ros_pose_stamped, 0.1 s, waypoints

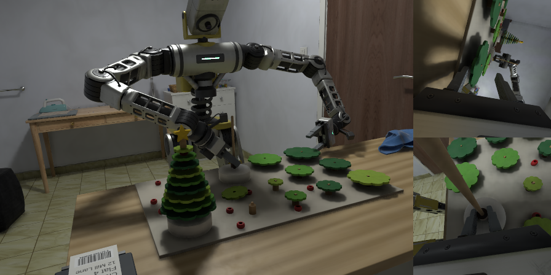R 401 -60 66, 0 71 -71, 100 0 0, 23. L 345 298 55, 25 -93 -28, 7 -26 96, 61. Base. Camera 1219 -460 377, -91 34 -24, 37 93 -6
right_pose: {position: {x: 0.4006, y: -0.0598, z: 0.0662}, orientation: {x: -0.653, y: -0.652, z: -0.272, w: 0.271}}
right_gripper: {position: 0.0227}
left_pose: {position: {x: 0.3446, y: 0.2982, z: 0.0548}, orientation: {x: 0.792, y: 0.105, z: 0.077, w: 0.597}}
left_gripper: {position: 0.0608}
base: {forward: 0.0000, left: 0.0000, turn_left: 0.000}

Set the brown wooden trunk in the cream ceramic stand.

right_pose: {position: {x: 0.4016, y: -0.0603, z: 0.0614}, orientation: {x: -0.656, y: -0.650, z: -0.273, w: 0.270}}
right_gripper: {position: 0.0167}
left_pose: {position: {x: 0.3456, y: 0.2938, z: 0.0548}, orientation: {x: 0.792, y: 0.102, z: 0.077, w: 0.596}}
